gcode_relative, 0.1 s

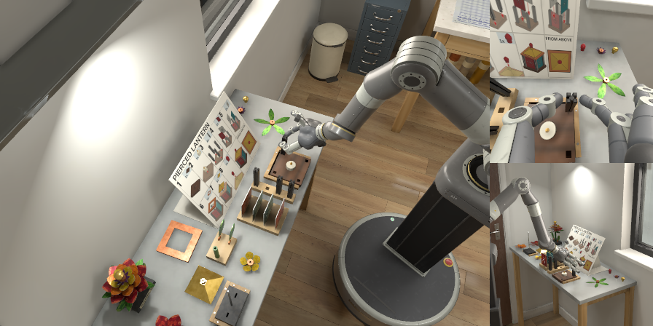R 245 -607 984, 21 -70 -69, -94 -33 5, 30, tips 0 -28 175, 30 112 167, 0 25 178, -30 112 167. Base. Camera 937 -63 2154, -36 -41 -84, -72 69 -3

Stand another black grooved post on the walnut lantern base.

G91 G1 X0.1 Y-0.1 Z5.2 A0.0 B0.0 C0.0 S45.9
M100 (thumb) 0.0 -2.7 0.1
M100 (index) 0.0 2.1 -1.6
M100 (middle) 0.0 2.7 0.1
M100 (ring) 0.0 3.5 -2.8
